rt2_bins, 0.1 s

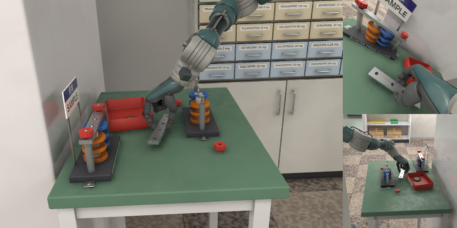R 591 69 32, -1 0 -100, 100 -8 -1, 23, tips 15 28 124, 24 66 125, 6 66 125, -10 41 57, -21 40 52. Camera 451 920 406, 12 -92 -37, -99 -12 -3

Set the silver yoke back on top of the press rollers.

0 124 124 143 128 128 133 234 128 128 128 128 128 128 128 128 128 128 128 128 128 128 128
